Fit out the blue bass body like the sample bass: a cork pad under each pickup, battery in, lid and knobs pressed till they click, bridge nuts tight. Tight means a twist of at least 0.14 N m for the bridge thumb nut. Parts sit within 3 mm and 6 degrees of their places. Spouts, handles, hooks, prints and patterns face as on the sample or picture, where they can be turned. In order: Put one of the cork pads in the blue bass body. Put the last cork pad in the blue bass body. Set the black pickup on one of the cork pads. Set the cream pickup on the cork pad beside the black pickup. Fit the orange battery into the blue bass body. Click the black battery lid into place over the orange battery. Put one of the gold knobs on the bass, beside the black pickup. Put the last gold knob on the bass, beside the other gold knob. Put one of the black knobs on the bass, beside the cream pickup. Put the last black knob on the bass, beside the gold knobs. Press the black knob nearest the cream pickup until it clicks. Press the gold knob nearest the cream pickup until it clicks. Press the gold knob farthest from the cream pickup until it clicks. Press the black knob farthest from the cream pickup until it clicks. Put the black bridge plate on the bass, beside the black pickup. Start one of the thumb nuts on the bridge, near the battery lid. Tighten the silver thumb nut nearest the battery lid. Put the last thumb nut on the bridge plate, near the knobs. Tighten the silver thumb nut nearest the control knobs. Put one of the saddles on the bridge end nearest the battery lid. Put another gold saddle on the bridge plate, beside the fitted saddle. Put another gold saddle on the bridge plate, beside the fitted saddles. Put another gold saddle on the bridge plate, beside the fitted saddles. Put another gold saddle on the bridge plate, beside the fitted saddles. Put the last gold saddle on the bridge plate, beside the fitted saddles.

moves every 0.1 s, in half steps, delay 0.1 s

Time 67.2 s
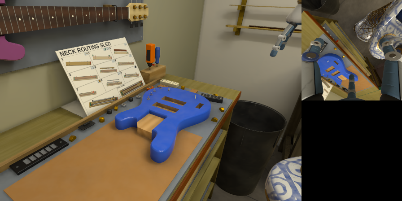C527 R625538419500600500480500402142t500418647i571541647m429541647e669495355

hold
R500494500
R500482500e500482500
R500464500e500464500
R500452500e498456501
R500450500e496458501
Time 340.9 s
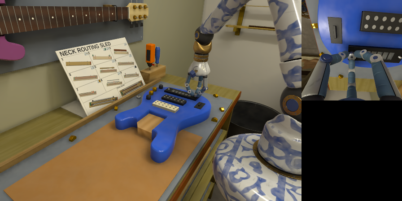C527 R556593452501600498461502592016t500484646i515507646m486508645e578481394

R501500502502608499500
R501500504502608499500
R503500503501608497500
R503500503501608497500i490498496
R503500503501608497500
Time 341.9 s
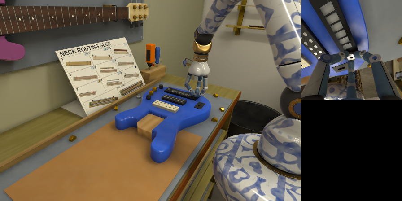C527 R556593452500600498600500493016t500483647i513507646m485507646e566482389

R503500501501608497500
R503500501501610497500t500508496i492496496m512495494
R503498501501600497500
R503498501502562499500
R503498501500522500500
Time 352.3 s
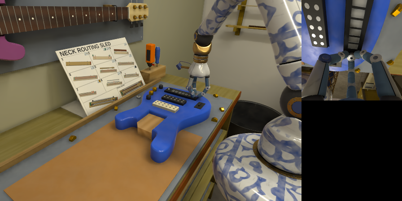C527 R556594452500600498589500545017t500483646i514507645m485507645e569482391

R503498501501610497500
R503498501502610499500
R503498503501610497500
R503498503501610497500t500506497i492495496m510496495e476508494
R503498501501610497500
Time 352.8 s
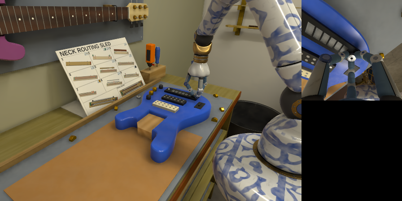C527 R555594452500600498584499446016t500484645i513509646m485508646e561483389

R504498501501602497500
R503498501501564497500
hold
Rm511495495
hold
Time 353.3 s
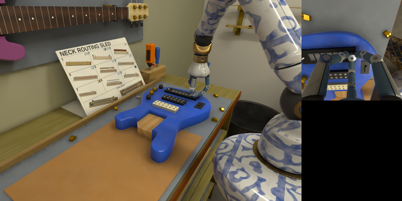C527 R556594452500600499539499408017t500484645i514509646m485509646e556485387

Rt500504498i494496497m508496496
Rt500501499i498499499m503499499
R503496501500496500500t500499500i501500500m499500500
R503496501500492500500t500499500i501501500m499501500
R503496501500488500500t500498500i502501500m499501500
R502496499498480501500t500497500i502501500m499501499
R502496499498466501500t500497500i503501500m499501499
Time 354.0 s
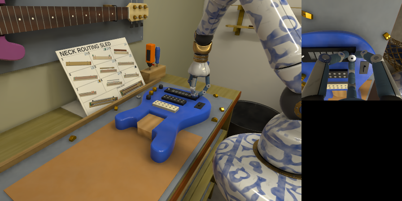C527 R556594453500600499545499411021t500483645i515510646m482510647e557485387

R502498499500436500500i502501500m499501499
R500500500500406500500
R500500500498394501500i501501500
R500500500499394503500t500498501i502501500m500500501
R499500498499392503500i502501500m499500501
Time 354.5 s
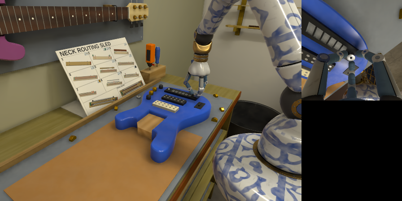C527 R556593453501600499590499456025t500480645i517511646m481511645e562483388

R499500498498390501500t500498501i502501500
R500498500498392501500t500498500m499501500
R500498500499392503500t500499500
R500500500499392503500t500499500
R500500500499392503500
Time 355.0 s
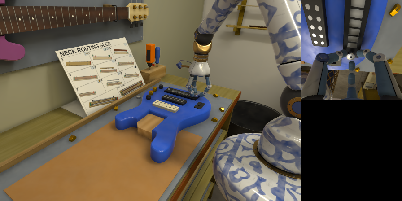C527 R556593453501600499578500562030t500477646i520512646m480512646e569481390

R500500500499392503500
R500500500499392503500
R500500500498392501500
R500500500498390501500
R500500500499390503500
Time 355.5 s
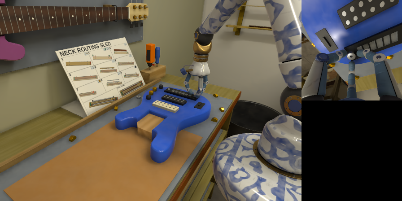C527 R556593453501600498488502599030t500477646i520512646m480512646e575481393

R500498500499392503500
R500498500499394503500
R500500500501392502500
R499500498501390502500
R499500498499390503500
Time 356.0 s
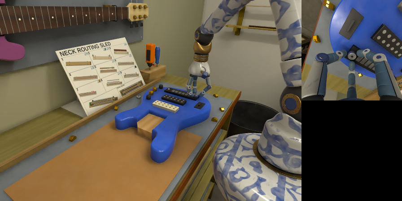C527 R556593453500600499409501541030t500477646i520512646m480512646e581481395

R498500501499392503500
R500500500501392502500
R500500500501392502500
R500500500498392501500e531506514
R500500500498392501500
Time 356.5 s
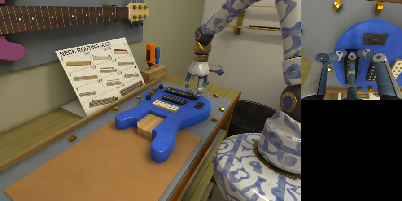C527 R556593453500600499417499444030t500477646i520512646m480512646e587481397

R500500500501390502500
R499500498501392504500
R499500498499392503500
R500498500499392503500
R498500501501396502500
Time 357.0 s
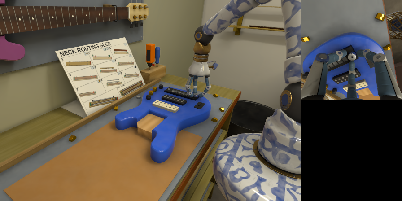C527 R556593452501600498505498400030t500477646i520512646m480512646e595484401

R500504500501426502500
R500506500501458502500e519512512
R500504500500482500500
R502500499500496500500
hold
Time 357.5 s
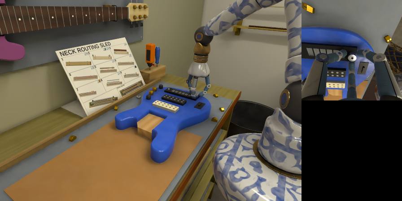C527 R556594453501600499551498414030t500477646i520512646m480512646e600486404

R500500500
Rt500502500i498498500m502499500
R500500500500502500500t500507500i493496500m506496500
R500500500500504500500i495497500m505497500
R500500500500506500500t500503499i495497498m505497498
R498500501500510500500t500503498i494496496m506497497
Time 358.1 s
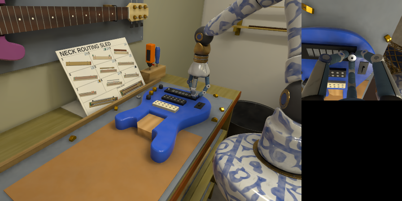C527 R556594453500600499550499414021t500482646i516510647m484510646e600486404

R500500500500520500500t500503498i493495496m506496497
R500498500500534500500t500506498i491494496m508495497
R500498500499564498500m508495496
R500500500499594498500
R500500500501608497500t500506497i491496495
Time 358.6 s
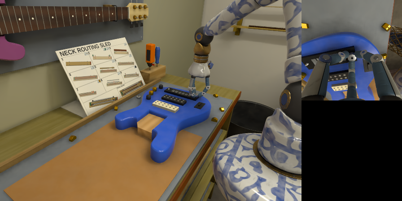C527 R556594452500600498512498401017t500484645i514508646m486508645e598485402

R500498500501610497500m508495496
R500498500499610498500
R501498502499610498500
R500498500499610498500
R500498500499610498500
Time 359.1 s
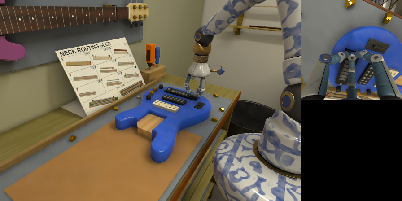C527 R556594452500600498421499439016t500484645i515509646m486508645e590482399

R500498500501608497500
R501498502501610497500
R501498502499610498500
R499498503499612498500
R501498502501610497500
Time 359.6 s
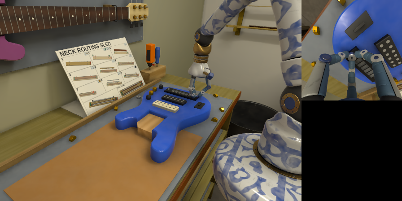C527 R556594452500600498407501537016t500484645i515508645m487508645e583481396

R500498500501610497500e483498493
R500498500501610497500
R501498502501610497500
R501498502502610499500
R501498502502610499500
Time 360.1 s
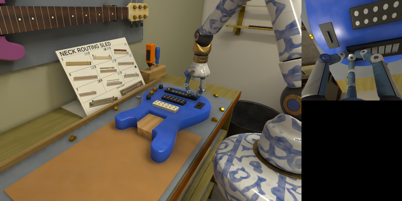C527 R556594452501600498475502597016t500483645i515508645m486507645e577481394

R501498502499610498500
R501498502499610498500t500507497i491497496m507496496
R501498502501612497500
R501498502501610497500
R501498504501610497500
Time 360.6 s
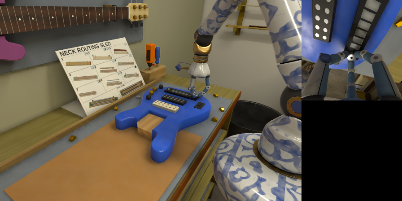C527 R556594452500600498578501563017t500483645i514508645m485507645e570481392

R503498503501612497500
R503498501503610497500i493497497m510497495
R503498501503610497500e480504490
R503498503501612497500
R503498503501612497500
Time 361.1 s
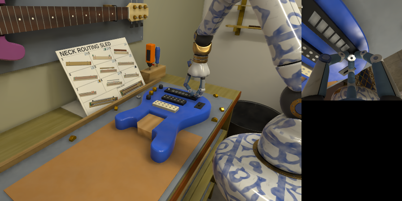C527 R556594452500600498597499475017t500483645i513509645m485507646e564483389

R503498503501610497500
R503498501501602497500i494495497
R503498501502564499500
R503498501502524499500
Ri493495496m510494495
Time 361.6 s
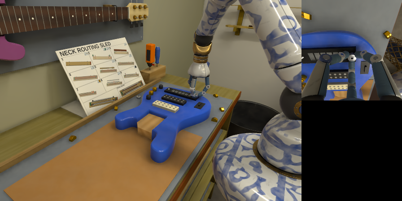C527 R555595452500600499540499409017t500484645i514509646m485509646e557485387

hold
Rt500504498i494496497m508496496
R505498502500496500500t500501499i498499499m503499499
R505496502500494500500t500499500i501500500m499500500
R505496502500492500500t500499500i502501500m499501500
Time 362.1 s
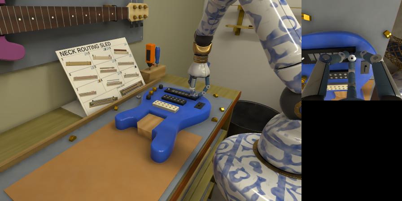C527 R556595452500600499539499408017t500484645i514509646m485509646e557485387

R503496501500488500500t500498500i502501500m499501499
R503496501498480501500t500497500i503502500m500501499
R503496501498466501500m500501499
R502498499500436500500
R502498499500408500500
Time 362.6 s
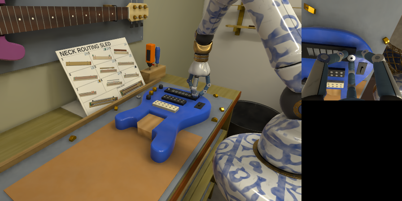C527 R556593453500600499559499419025t500480645i517511646m480511646e558484387

R500500500498394501500
R500500500498392501500t500498500i502501500
R499500498499392503500t500498501m500500501
R499500498499392503500t500498501i502500501m499500501
R500500500499392503500t500498501
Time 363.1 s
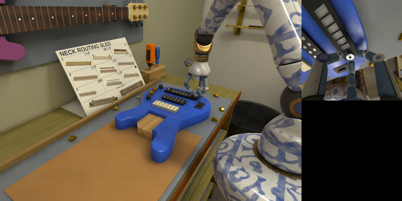C527 R556593453500600499600500505027t500479646i518512646m481511646e565482389

R500500500499392503500
R500500500498392501500i501500500
R500500500498392501500m500501500
R500500500499392503500
R500498500499392503500
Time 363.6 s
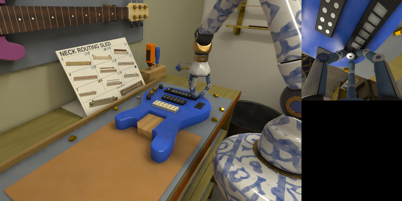C527 R556594453501600498556501583029t500477646i520511647m480511647e572481392

R500498500499390503500
R500500500499392503500
R500500500499392503500
R500500500501392502500
R500500500501392502500
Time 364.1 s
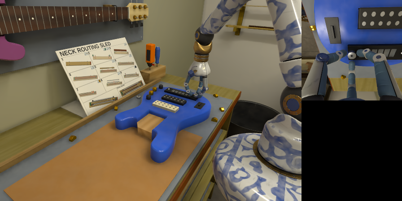C527 R556593453500600498459502591030t500477646i520511647m480512647e578481394

R497500499499392503500
R500500500498392501500
R500500500500392500500
R500498500501390502500
R500498500499392503500e532504512
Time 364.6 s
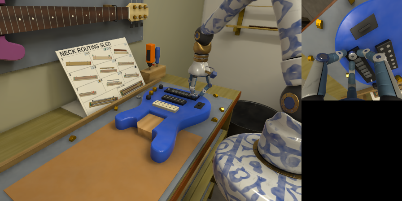C527 R556593453501600499400501501030t500477646i520511647m480512647e584481396

R500500500499392503500
R500500500499392503500
R499500498501392502500
R499500498501392502500
R500500500501392502500
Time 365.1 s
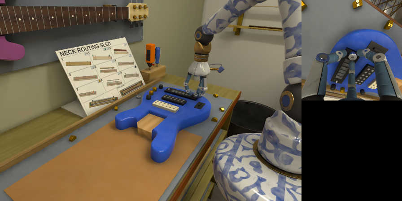C527 R556593453501600499446499416030t500477646i520511647m480512647e591482399

R500500500499392503500
R500500500499392503500
R500500500501396502500
R500502500501426502500
R499504498501458502500e521512512
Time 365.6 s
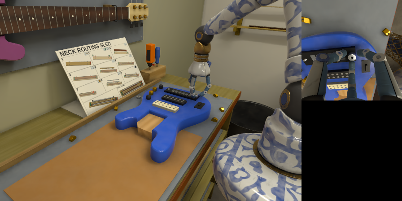C527 R556593453501600499534498406030t500477646i520511647m480512647e598485402

R500504500500482500500
hold
hold
hold
Rt500502500i497499500m502498500
R500500500500504500500t500508500i492496500m507495500
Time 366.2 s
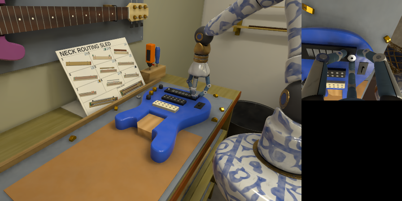C527 R556594453501600499551498414030t500477646i520511647m480512647e601487404

R500500500500508500500t500503500i498499499m502499499
R500500500500510500500t500504498i494496497m506496497
R500500500500518500500t500505497i492495495m509495495
R500500500500534500500t500506497i491495496m511494495
R500498500500564500500t500504498i494497497m509495496
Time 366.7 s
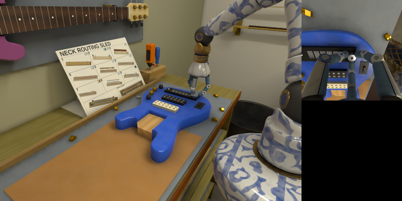C527 R556594453501600498543498410018t500483645i514508645m484509646e600486404

R501498502499594498500t500502499i496498498m506496497
R501498502499608498500t500503499i494498498m506495497
R501498502501610497500t500504499i493497497m508494496
R501498502501610497500t500504498i491496496m508493495
R501498502499610498500
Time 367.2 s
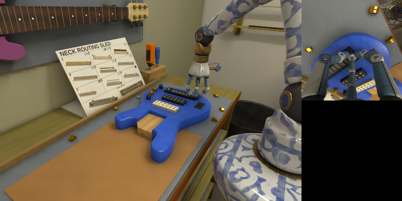C527 R556594453500600499462499408017t500484645i514508645m485510646e594483401

R501500502499610498500
R501498502501610497500
R501498502501610497500i490497495m507493496
R501498504499610498500
R501498504499610498500
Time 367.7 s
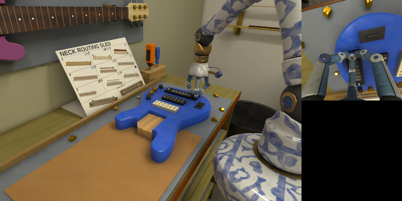C527 R556594452500600499401500486017t500484645i515507645m486509645e586482397

R501498504501610497500
R501498504501610497500m506494497
R503498503501610497500e483500495
R503498503501610497500
R503498503501610497500t500505498
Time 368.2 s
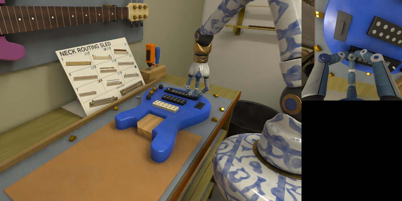C527 R556594452500600498438502578017t500483645i515507645m486508645e580481395

R503498503501610497500i489498496m506496497
R503498503501612497500
R503498503502612499500
R503498503502610499500
R505498502501610497500
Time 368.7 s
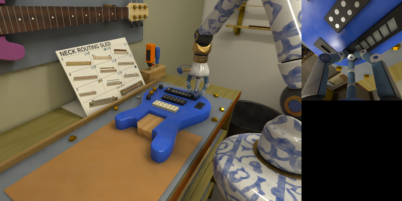C527 R556594452500600498537501593017t500482645i514506645m485507646e574481393

R503498503501610497500
R503498503501610497500
R505498502501610497500t500508497i493499497m509498496
R503498501501610497500
R503498501501610497500
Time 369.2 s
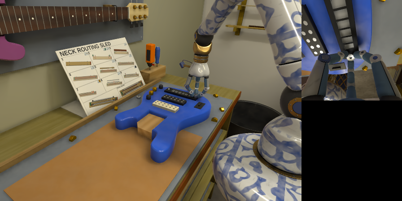C527 R556594453500600498599500516017t500482645i512507645m484506646e567482390

R503498503501612497500e478506493
R505498502501610497500t500506497i494497496m511497495
R505498502502610499500
R503498503501604497500
R503498501501564497500t500504498i495497497m510493494
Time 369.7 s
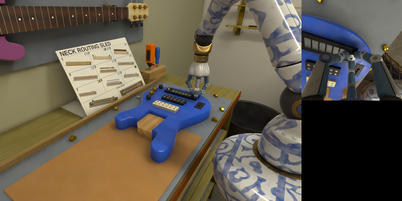C527 R556594453500600498563499423016t500484645i512507644m484510646e560484388

Ri494499498
R503498501500504500500m509490494
Rt500503499m510490494
Ri494499497
R500500500500500500500m510491494
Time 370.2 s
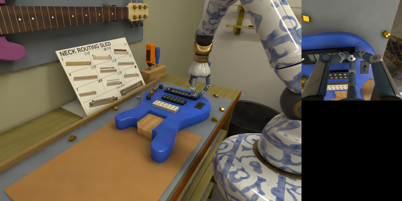C527 R556594453500600498538498408016t500485644i512506645m484511646e557485387

Rm510491494
Ri494500497
hold
R500500500500500500500m510490494
hold
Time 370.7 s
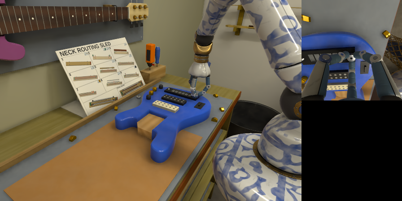C527 R556594452500600498538498407016t500485645i512506644m484510646e557485387

hold
Ri494500498
Rm510491495
R501498502500498500500t500502499i497500499m505496497
R501498502500494500500t500499500i500500499m500501500
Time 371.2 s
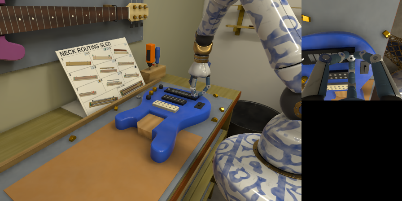C527 R556594452500600498538498407016t500484645i512507644m484509646e557485387

R501498502500492500500i501500500m499500500
R501496502500492500500t500498500i502501500m499500500
R498496501500486500500t500497500i502501500m499500499
R497496499500474500500t500498500i502501500m499500499
R499496498500450500500
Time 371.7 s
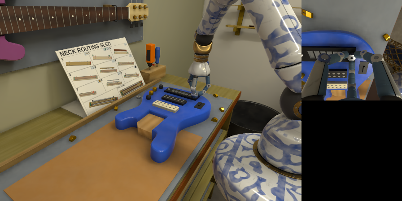C527 R556594453500600498545498411020t500482645i514508644m481511647e558484387

R499498498498418501500t500499501i503502501
R500500500498398501500t500497501i504502501
R500500500499392503500i504503502m499501501
R499500498499392503500t500497501i503502502
R500500500499392503500i502502501
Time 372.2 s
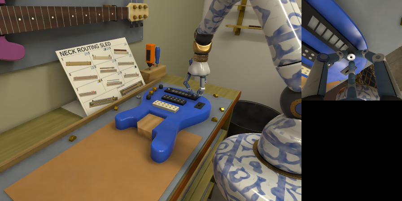C527 R556593452500600498597499477027t500479646i518510646m480511646e564483389

R500498500499392503500
R500498500499392503500
R500500500499390503500i501500500
R500500500499390503500
R500500500501392502500
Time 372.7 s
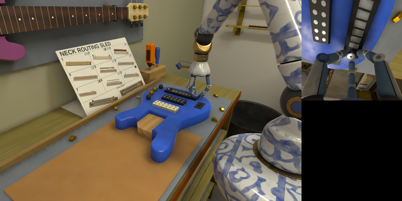C527 R556593453500600498570501571030t500477646i520511646m480512647e570481391

R500500500501392502500
R500500500498392501500
R500500500498392501500
R500500500499392503500
R499498498499394503500
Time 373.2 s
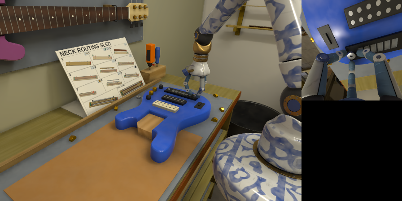C527 R556593453501600498476502597030t500477646i520511646m480512647e576481393

R500500500499392503500
R500500500501392502500
R500500500501392502500
R500498500499392503500
R500500500498392501500
